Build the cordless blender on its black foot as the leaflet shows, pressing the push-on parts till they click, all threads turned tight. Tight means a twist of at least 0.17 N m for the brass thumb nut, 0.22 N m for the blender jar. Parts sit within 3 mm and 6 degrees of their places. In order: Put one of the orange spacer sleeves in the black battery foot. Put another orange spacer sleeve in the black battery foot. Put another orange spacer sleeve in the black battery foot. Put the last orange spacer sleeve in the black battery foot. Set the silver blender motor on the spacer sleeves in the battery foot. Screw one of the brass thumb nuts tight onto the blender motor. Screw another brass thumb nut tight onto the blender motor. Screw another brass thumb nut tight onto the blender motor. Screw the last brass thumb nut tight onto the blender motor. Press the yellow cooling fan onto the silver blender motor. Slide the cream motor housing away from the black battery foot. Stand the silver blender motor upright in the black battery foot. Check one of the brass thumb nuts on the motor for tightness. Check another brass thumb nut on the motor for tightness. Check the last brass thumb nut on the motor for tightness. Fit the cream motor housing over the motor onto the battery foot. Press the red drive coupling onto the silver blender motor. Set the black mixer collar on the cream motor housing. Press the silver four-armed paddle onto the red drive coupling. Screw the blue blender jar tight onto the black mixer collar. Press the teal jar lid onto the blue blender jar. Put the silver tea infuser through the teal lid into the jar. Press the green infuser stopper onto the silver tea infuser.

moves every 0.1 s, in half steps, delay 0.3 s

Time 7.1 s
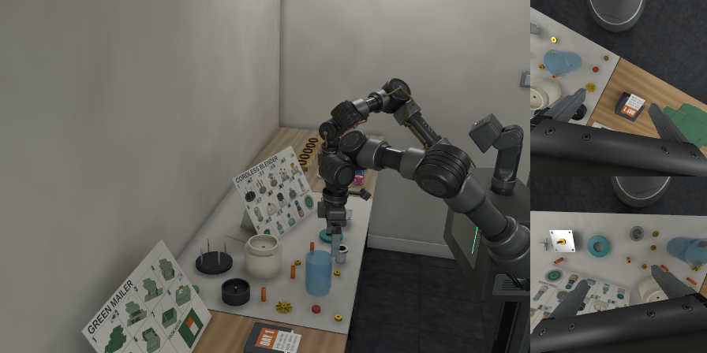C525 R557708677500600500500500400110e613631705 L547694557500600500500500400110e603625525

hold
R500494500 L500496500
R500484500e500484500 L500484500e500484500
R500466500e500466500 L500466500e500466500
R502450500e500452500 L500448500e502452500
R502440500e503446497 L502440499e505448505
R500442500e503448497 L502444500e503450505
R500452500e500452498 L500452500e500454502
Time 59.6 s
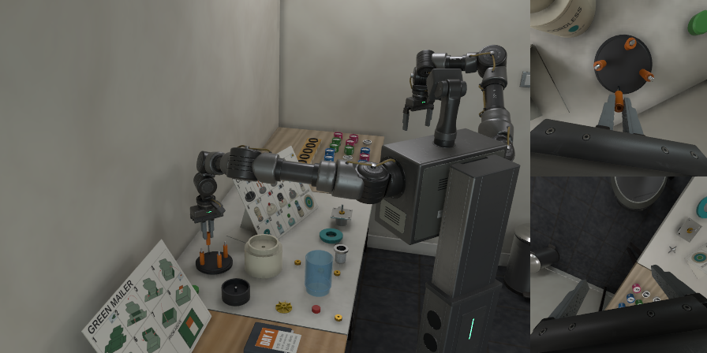C525 R656683767500600500411500454110e708607731 L447752660500600500413500451014e484660616

L500530500
L500544500
L500546500
L500538500
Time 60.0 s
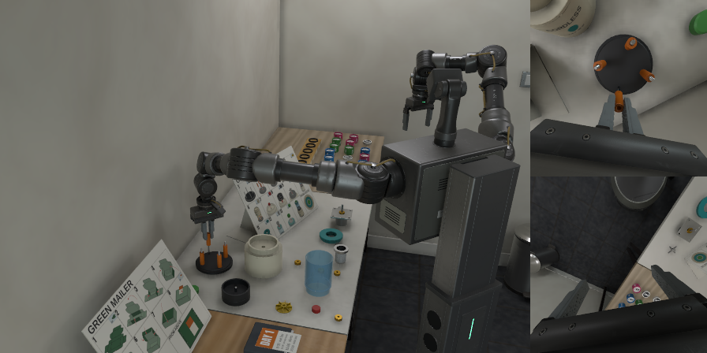C525 R656683767500600500411500454110e708607731 L447754660500600500413500451014e484660616

L500528500
L502514500
L502506500
hold
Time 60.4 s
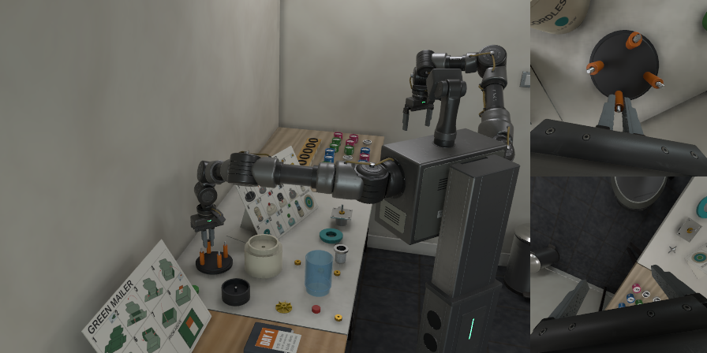C525 R656683767500600500411500454110e708607731 L447762660500600500413500451014e484665617

hold
L500500498500500500522
hold
hold
hold
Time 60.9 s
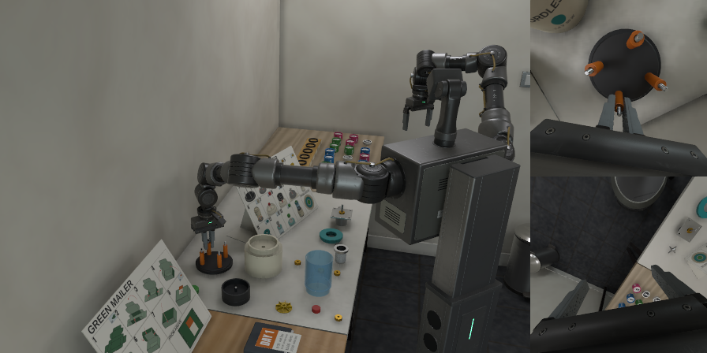C525 R656683767500600500411500454110e708607731 L447763660500600500413500451014e484666618

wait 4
L500470500
L503440503
L524418510500504500500
L552418516500510500500
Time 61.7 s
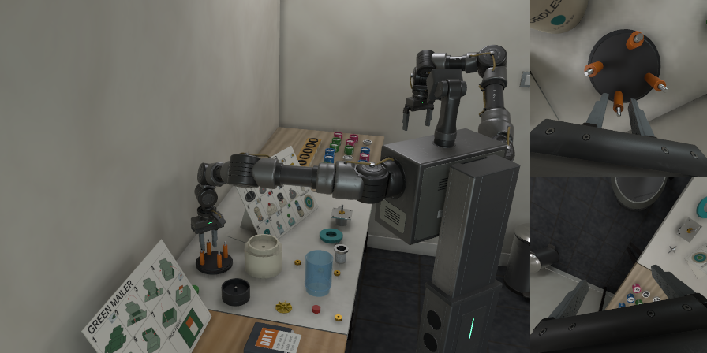C525 R656683767500600500411500454110e708607731 L447763659500600500413500451036e484666617

L586436529500516500500
L610456539500518500540
L627474545498518500540
L631478548498518500540
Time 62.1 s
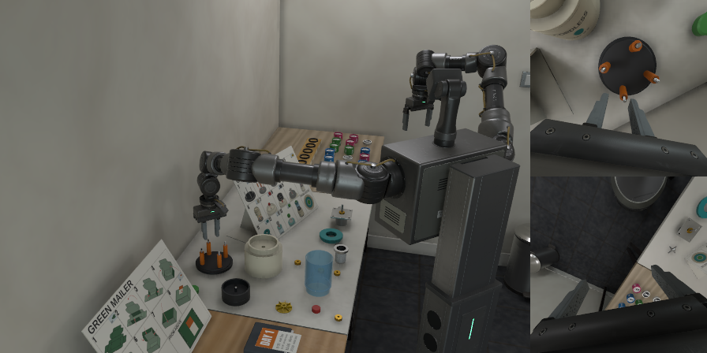C525 R656683767500600500411500454110e708607731 L451750661500600500412500453036e484659613

L631482548500520498540e509474533
L632482548500520498540e512466544
L633482546500520498527e517466558
L633482546499520498500e519474566
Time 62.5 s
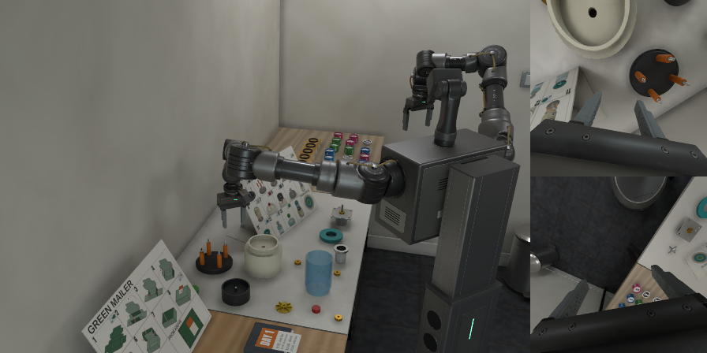C525 R656683767500600500411500454110e708607731 L473743669499600500407499464066e484656612

L630486549499520498500e525480578
L627492555499520498500e530488589
L627500561500520498500e540490600
L626504565500520498500
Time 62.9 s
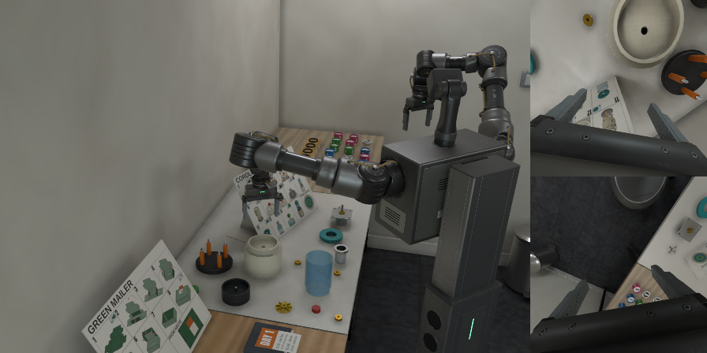C525 R656683767500600500411500454110e708607731 L498740678499600500403499477107e487650622

L622512568500518500500
L618516575500520498500
L613520576500520498500e574510610
L613522578500520498500e584508606
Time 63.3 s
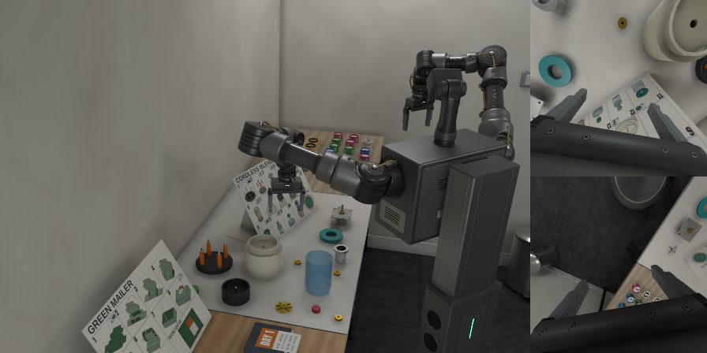C525 R656683767500600500411500454110e708607731 L522739689499600500401499489107e494647640

L613522576500520500500
L613522578500520500500
L611522578502518500500
L608526575502518500500
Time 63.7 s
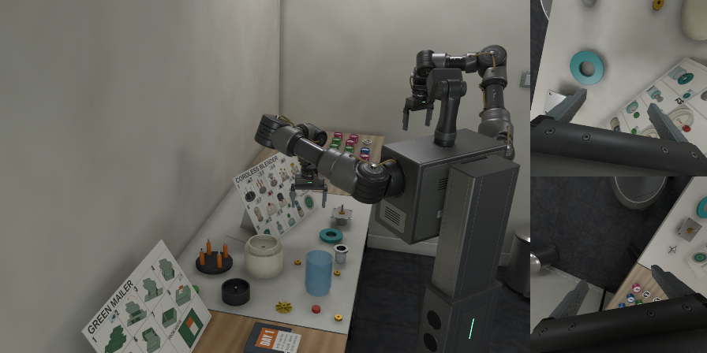C525 R656683767500600500411500454110e708606731 L544742703500600500400500502107e507649662

L597528568502518499500
L585532559500516498500e592526555
L560536541500510500500e565524536
L535538525e542524522
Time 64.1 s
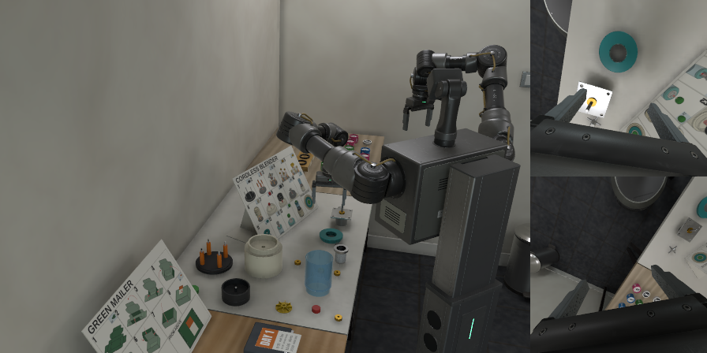C525 R656683767500600500411500454110e708607731 L565747718499600500401500515107e526653679

L516530510
L503514503
L498504500
L498500500
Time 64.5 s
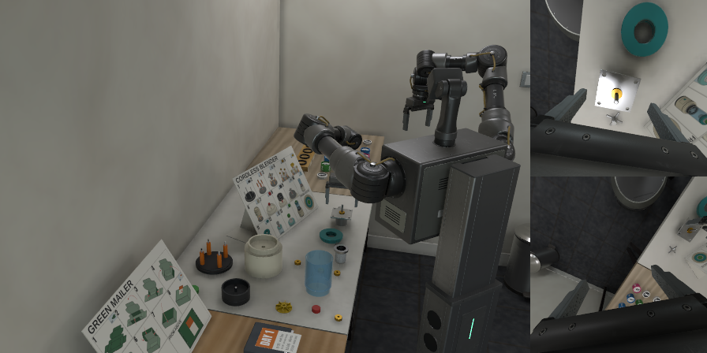C525 R657683767500600500411500454110e708607731 L579755728500600499402500522107e541660688

hold
hold
L500514500
L498528500
